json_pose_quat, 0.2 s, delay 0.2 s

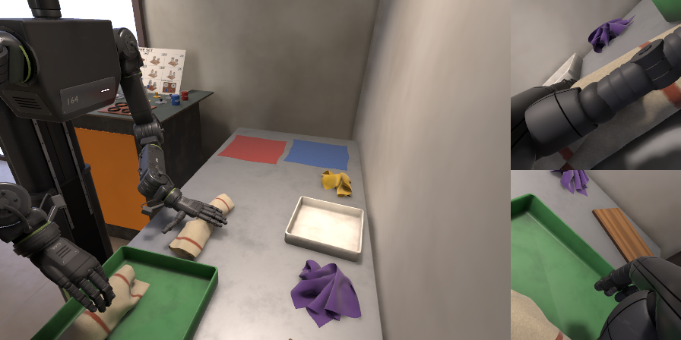R 375 -376 932, -5 0 -100, 100 0 -5, 81, tips 12 -11 103, 18 86 105, 3 89 105, -11 90 102, -24 88 86. L 430 -27 799, 32 1 -95, -95 0 -32, 81, tips 102 -1 26, 23 -123 79, 4 -129 85, -14 -120 83, -32 -105 69. Base. Camera 755 -643 1383, -22 85 -48, 97 26 3
{"right": {"position": [0.375, -0.376, 0.932], "rotation": [0.019, -0.706, -0.708, 0.016], "gripper": 0.081, "thumb": [0.012, -0.011, 0.103], "index": [0.018, 0.086, 0.105], "middle": [0.003, 0.089, 0.105], "ring": [-0.011, 0.090, 0.102], "little": [-0.024, 0.088, 0.086]}, "left": {"position": [0.430, -0.027, 0.799], "rotation": [0.120, -0.697, 0.698, -0.113], "gripper": 0.081, "thumb": [0.102, -0.001, 0.026], "index": [0.023, -0.123, 0.079], "middle": [0.004, -0.129, 0.085], "ring": [-0.014, -0.120, 0.083], "little": [-0.032, -0.105, 0.069]}, "base": [0.000, 0.000, 0.000]}

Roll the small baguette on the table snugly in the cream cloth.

{"right": {"position": [0.376, -0.376, 0.932], "rotation": [0.019, -0.706, -0.708, 0.017], "index": [0.018, 0.089, 0.104], "middle": [0.003, 0.090, 0.105]}, "left": {"position": [0.450, -0.025, 0.788], "rotation": [0.096, -0.702, 0.700, -0.092], "thumb": [0.102, 0.000, 0.027], "index": [0.023, -0.121, 0.082], "middle": [0.004, -0.128, 0.086], "ring": [-0.014, -0.120, 0.084], "little": [-0.032, -0.103, 0.072]}}
